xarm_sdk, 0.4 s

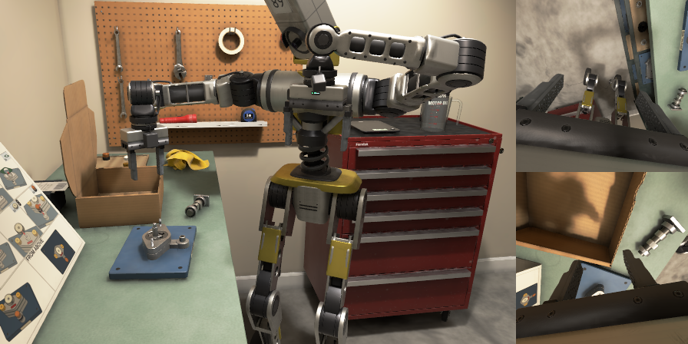R 395 -348 136, 0 0 -100, -88 48 0, 62. L 402 103 267, 0 0 -100, 0 -100 0, 110. Base. Camera 1230 305 472, -88 -36 -31, -38 93 1
right.set_servo_cartesian([394.6, -348.3, 135.9, -179.7, 0.0, -118.7])
right.set_gripper_position(479)
left.set_servo_cartesian([401.5, 102.7, 266.9, 180.0, 0.0, 0.1])
left.set_gripper_position(850)
base.move(0.0, 0.0, 0.0)

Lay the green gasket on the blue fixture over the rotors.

right.set_servo_cartesian([318.3, -412.6, 145.3, -179.9, 0.1, -123.3])
right.set_gripper_position(564)
left.set_servo_cartesian([401.6, 102.8, 266.9, 180.0, 0.0, 0.1])
